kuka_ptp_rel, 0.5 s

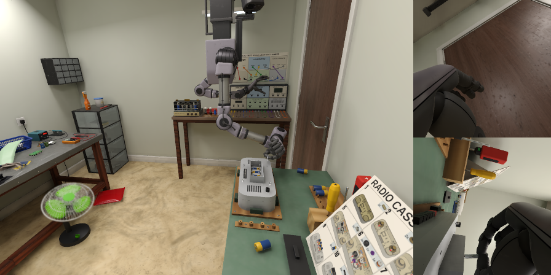R joints -6 9 78 -71 -101 45, 255 -506 135, -73 -60 -33, 53 -80 29, 0, tips 15 39 108, 21 51 109, 5 45 65, -12 42 58, -28 39 53. L joints -52 10 140 10 30 0, 311 270 381, 98 -14 -16, -17 -4 -98, 96, tips 15 12 123, 26 -105 124, 5 -106 125, -16 -106 122, -40 -102 103. Torso joints 587. Base. Camera 132 -1438 590, -17 92 -35, 99 16 -4

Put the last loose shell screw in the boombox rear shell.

R: PTP_REL {A1 1.56, A2 -0.68, A3 -6.71, A4 -0.62, A5 1.10, A6 6.41}
L: PTP_REL {A1 0.05, A2 -0.02, A3 -0.02, A4 -0.03, A5 -0.03, A6 0.03}
